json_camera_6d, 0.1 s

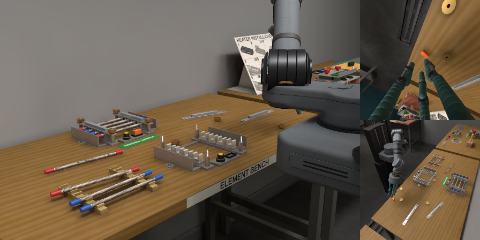R 440 -46 1521, 37 81 46, -83 51 -23, 32. Base. Camera 487, -1 -96 -29
{"arm": {"position": [0.440, -0.046, 1.521], "rotation": [0.415, 0.297, -0.860, -0.832, 0.506, -0.227], "gripper": 0.032}, "base": [0.000, 0.000, 0.000]}

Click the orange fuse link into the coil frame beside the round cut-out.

{"arm": {"position": [0.439, -0.045, 1.522], "rotation": [0.641, 0.177, -0.747, -0.740, 0.401, -0.540], "gripper": 0.032}, "base": [0.000, 0.000, 0.000]}
